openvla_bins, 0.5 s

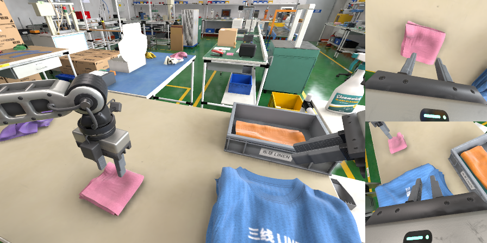R 231 61 327, -59 34 73, 55 -50 67, 22. L -182 118 430, -5 81 58, 94 23 -24, 49. Base. Head 20 34. Camera 447, 0 -82 -57

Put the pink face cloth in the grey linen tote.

128 128 128 128 128 128 52 144 155 138 155 129 145 106 128 128 128 128 128
